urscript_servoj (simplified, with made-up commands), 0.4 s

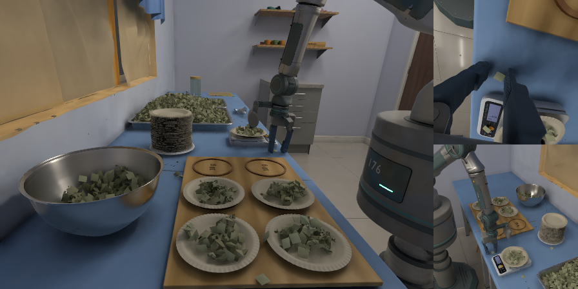R joints 50 50 117 14 11 31, 341 -351 13, 6 0 -100, 100 -8 6, 32. Torso joints 221. Base. Camera 617 531 342, -6 -94 -33, -100 5 3
servoj([0.8710, 0.8691, 2.0507, 0.2496, 0.1855, 0.5353])
rq_move(164)
set_torso([0.221])
set_base([0.000, 0.000, 0.0000])

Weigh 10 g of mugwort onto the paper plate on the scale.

servoj([0.9246, 0.8536, 2.1102, 0.2869, 0.1550, 0.3699])
set_base([0.000, 0.000, -0.0003])
